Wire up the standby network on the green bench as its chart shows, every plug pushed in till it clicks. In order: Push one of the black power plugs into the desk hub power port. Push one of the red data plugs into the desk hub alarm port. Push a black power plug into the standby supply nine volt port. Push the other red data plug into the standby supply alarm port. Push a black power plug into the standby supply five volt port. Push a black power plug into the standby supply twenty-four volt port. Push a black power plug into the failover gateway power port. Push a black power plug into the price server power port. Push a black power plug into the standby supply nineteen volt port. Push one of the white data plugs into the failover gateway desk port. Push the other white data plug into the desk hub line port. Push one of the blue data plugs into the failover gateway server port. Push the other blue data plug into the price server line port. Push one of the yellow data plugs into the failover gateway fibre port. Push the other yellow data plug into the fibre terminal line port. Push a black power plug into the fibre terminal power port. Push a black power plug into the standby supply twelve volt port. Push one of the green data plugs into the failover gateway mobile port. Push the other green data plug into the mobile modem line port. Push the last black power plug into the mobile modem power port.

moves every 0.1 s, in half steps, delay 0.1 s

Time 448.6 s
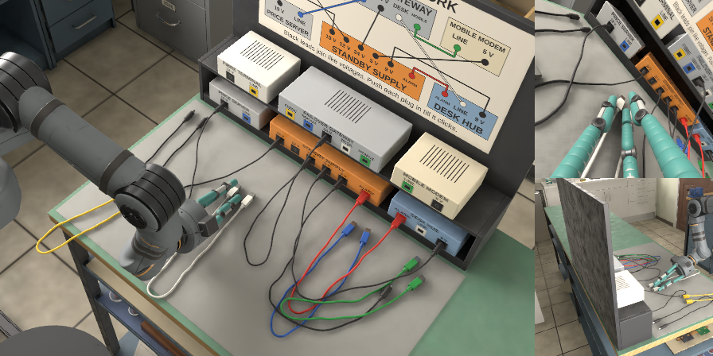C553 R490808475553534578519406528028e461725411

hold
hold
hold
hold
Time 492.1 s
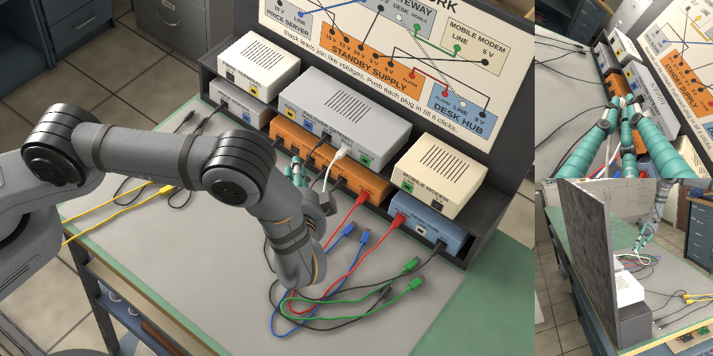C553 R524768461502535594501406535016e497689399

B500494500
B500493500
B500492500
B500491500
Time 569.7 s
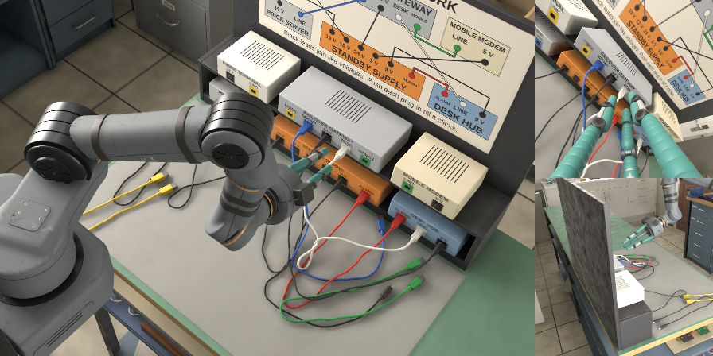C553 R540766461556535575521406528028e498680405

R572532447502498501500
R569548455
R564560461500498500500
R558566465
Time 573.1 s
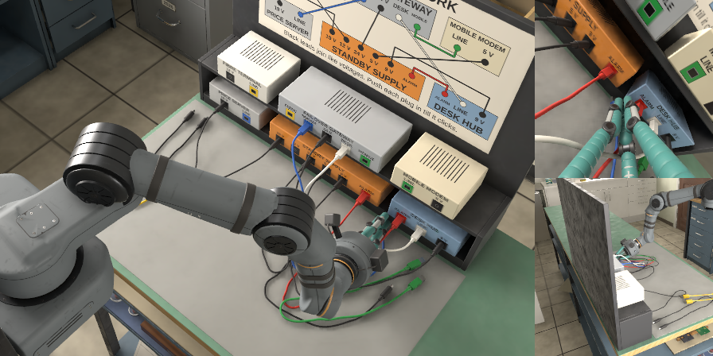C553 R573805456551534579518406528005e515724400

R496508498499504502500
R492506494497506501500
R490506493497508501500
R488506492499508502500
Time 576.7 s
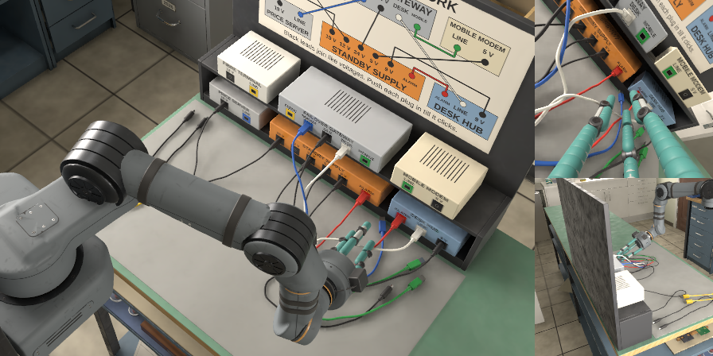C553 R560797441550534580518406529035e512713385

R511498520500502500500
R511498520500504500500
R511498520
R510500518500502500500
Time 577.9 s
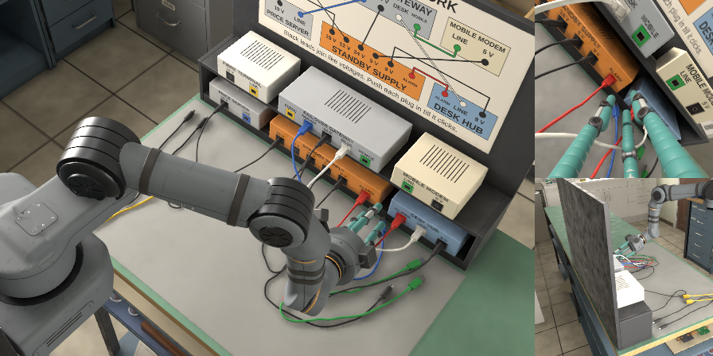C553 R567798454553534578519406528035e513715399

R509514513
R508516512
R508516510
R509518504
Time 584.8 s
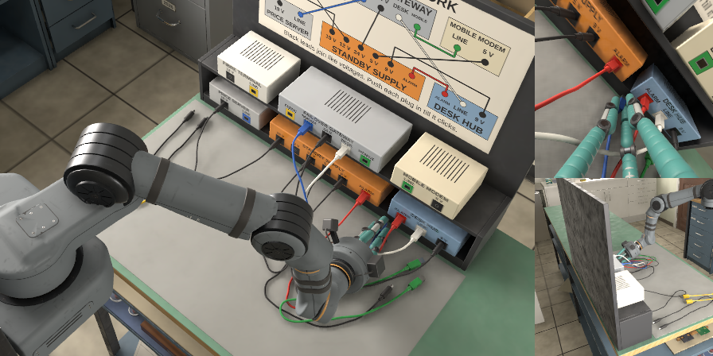C553 R572807454553534578520406528017e514725399

R476456471
R478454472
R483464479
R490478489
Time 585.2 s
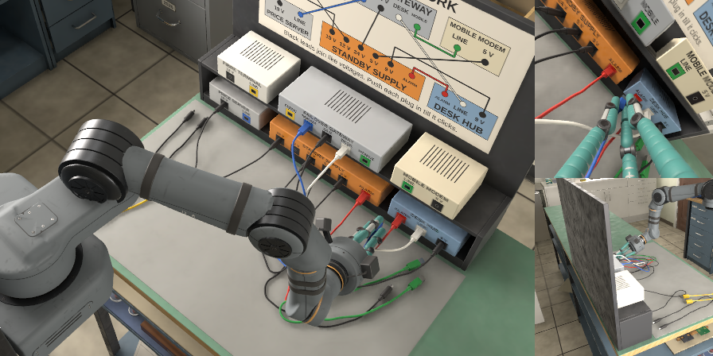C553 R567799448553534577520406528017e513716394

R495490496
hold
hold
hold
hold
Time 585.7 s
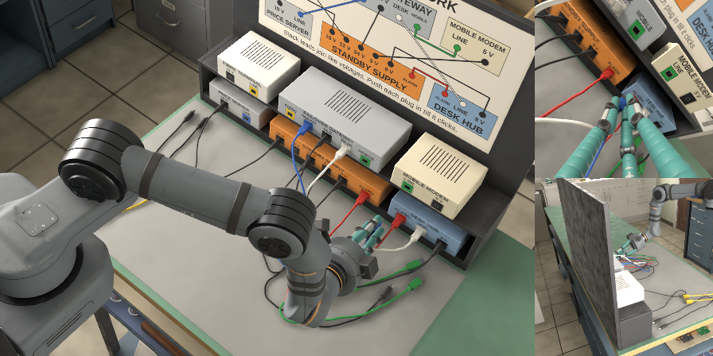C553 R566797447553534578519406528017e513715393

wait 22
R495474496
R493446492
R488422488
R484408486
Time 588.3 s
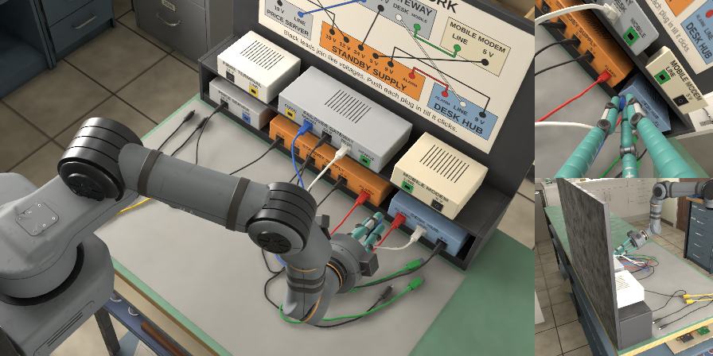C553 R565790446553534577520406528017e512704392

R486404483
R487408485
R490424489
R493446492
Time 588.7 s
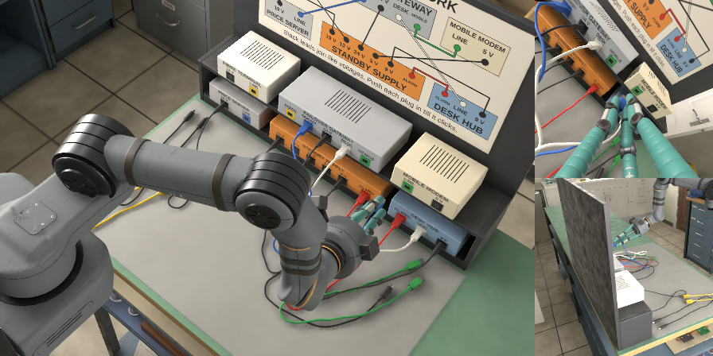C553 R563772443553535577520406528017e508689391

R497472497
hold
hold
hold
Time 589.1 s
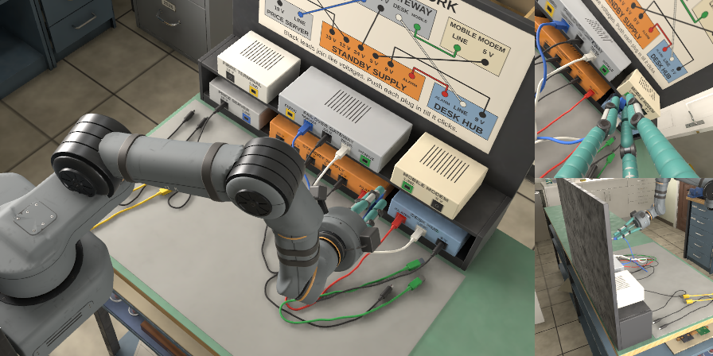C553 R562765442553534578520406528017e506683390

hold
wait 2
B500502500
B500504500
B500506500
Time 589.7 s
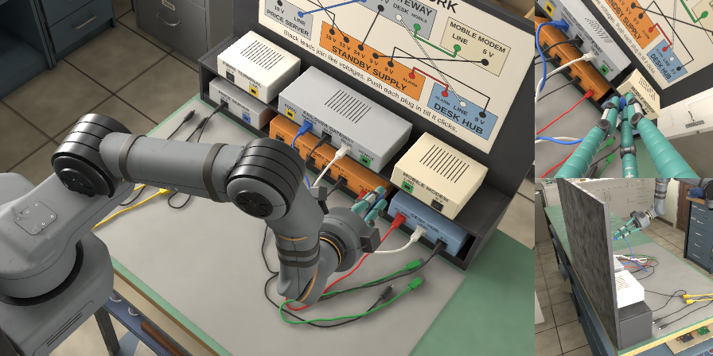C553 R562765442553534578520406528017e506683391

B500507500
B500508500
B500509500
B500509500
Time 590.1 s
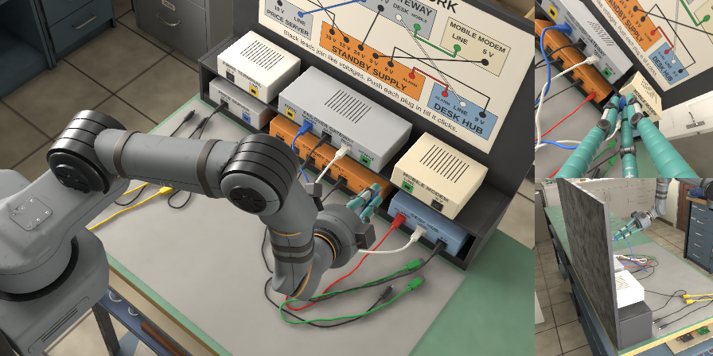C553 R560765444553534578519406528017e504683392

B500510500
B500510500
B500510500
B500510500
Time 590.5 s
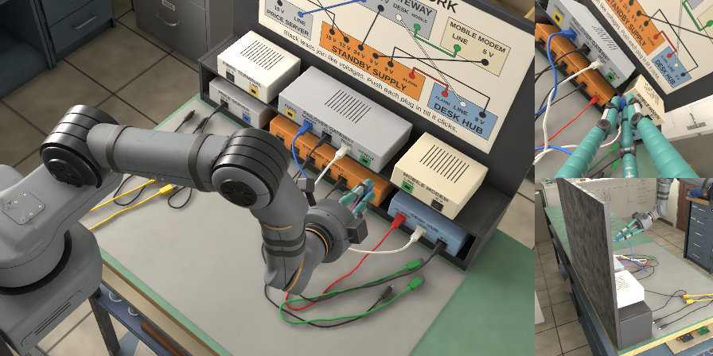C553 R556765447553534578519406528017e500683396

B500509500
B500508501
B500507501
B500506500
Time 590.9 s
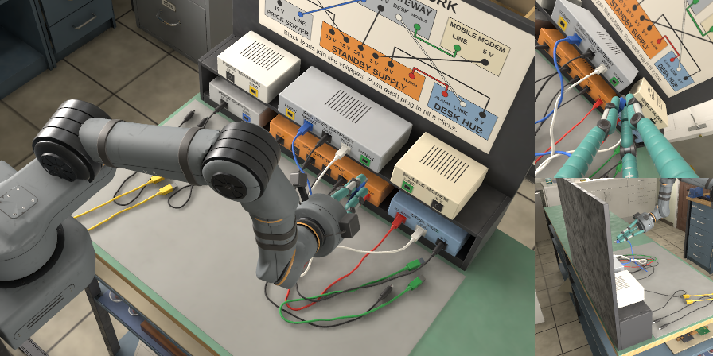C553 R553765449553534578519406528017e497683397

B500504500
B500503500
hold
B500507500
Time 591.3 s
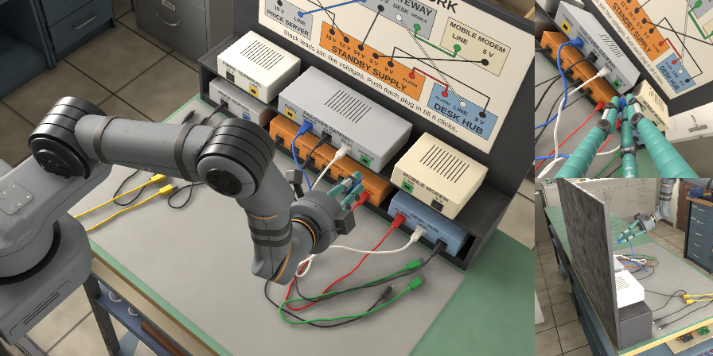C553 R551765451553534578519406528017e496683399

B500519500
B500534500
B500546501
B500554501
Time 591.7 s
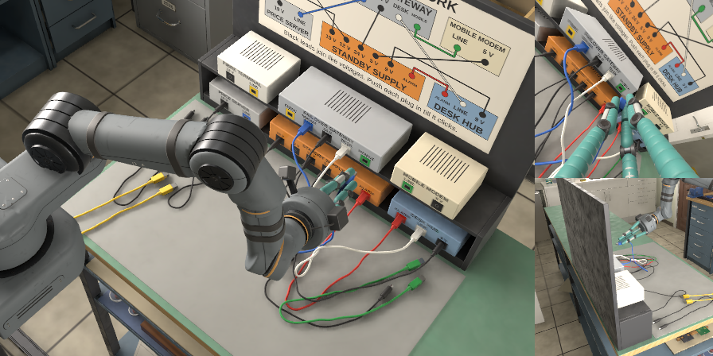C553 R547765455552534578520406528017e490683403

B500560501
B500562500
B500561500
B500557501
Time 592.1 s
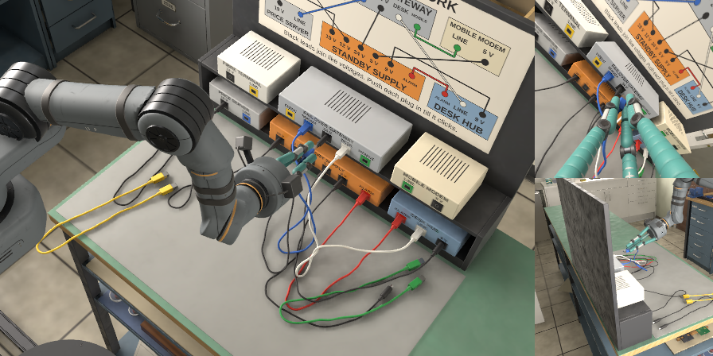C553 R526765471552534578519406528017e471683420

B500550501
B500539501
B500526500
B500512500
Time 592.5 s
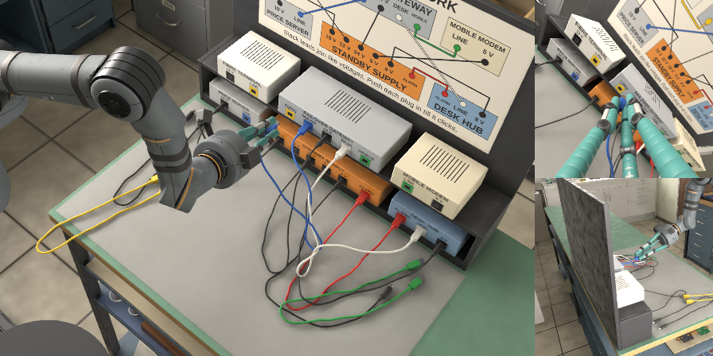C553 R509765486553534578519406528017e454683434

hold
hold
B500501500
hold
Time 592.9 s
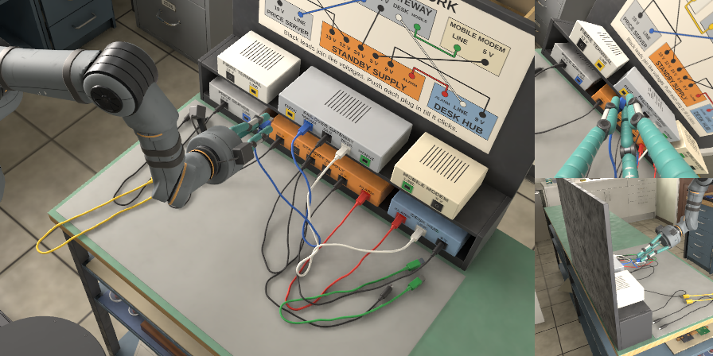C553 R507765487552534578519406528017e451683436

R496500505
R488514508500502500500
R478532514500504500500
R466548526500504500500
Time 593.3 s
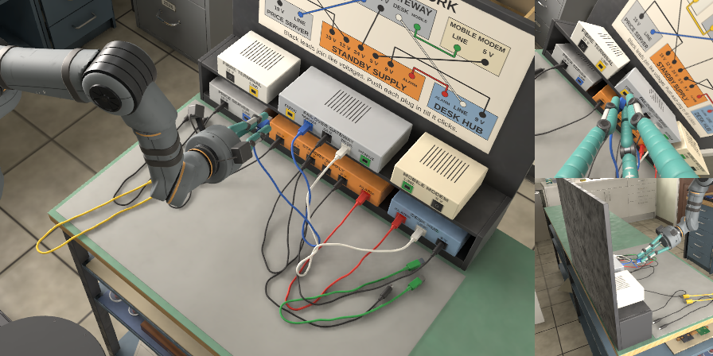C553 R505766489553534578519406528017e451684436

R454560538500504500500
R450568541500506500500
R451570539500506500500
R454568542499506502500
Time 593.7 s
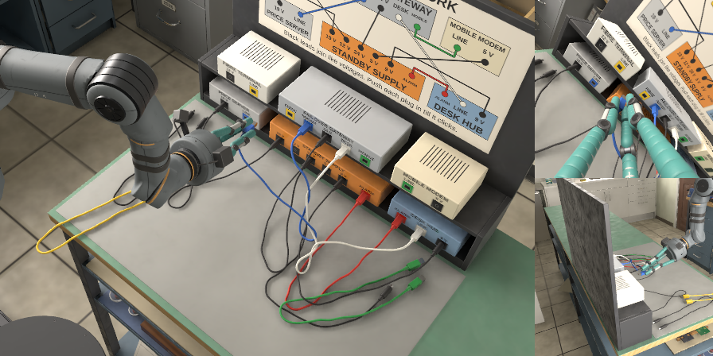C553 R497778496555533576520406527017e450694441

R457568546497506501500
R467564553497506501500
R482558558
R501542551500502500500
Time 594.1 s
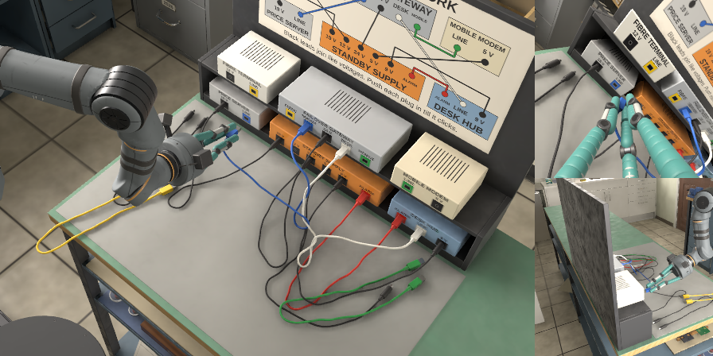C553 R488793505559534574521406526017e448708450

R513524539500502500500
R512510521
R507504510
hold
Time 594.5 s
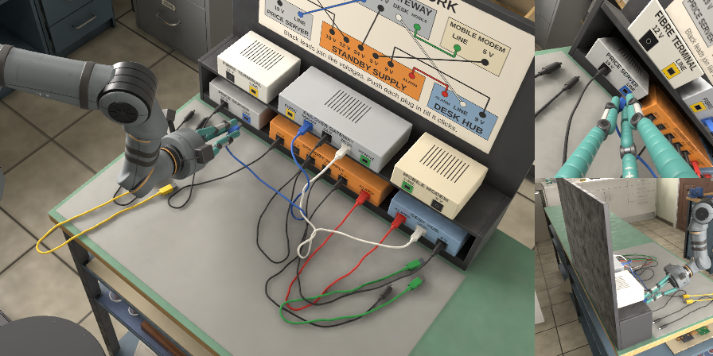C553 R489799514559534573521406526017e447715459

hold
hold
hold
hold
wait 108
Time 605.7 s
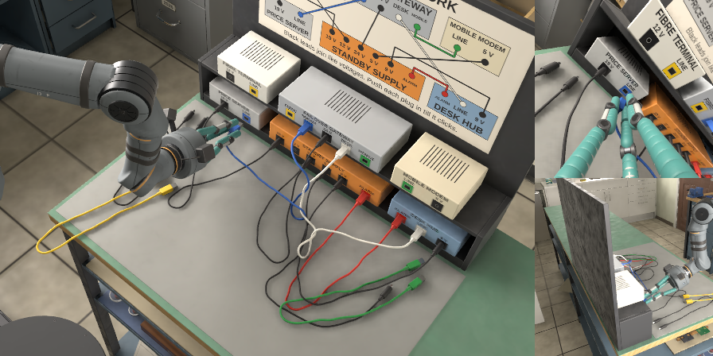C553 R489799514559534573521406526017e447715460

R504500511496502503500
R509498519493504506500
R510498522
R508500517499502502500
